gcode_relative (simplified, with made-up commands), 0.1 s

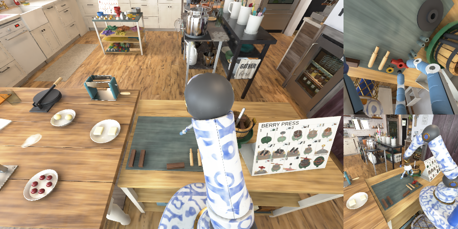R 482 -9 145, 0 -23 -97, -1 -97 23, 95, tips 0 -117 122, 20 12 146, -22 13 146. Base. Camera 19 153 795, 68 1 -74, 2 -100 0

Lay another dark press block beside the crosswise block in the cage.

G91 G1 X-15.3 Y21.8 Z-4.9 A-0.1 B1.3 C0.6 S95.0
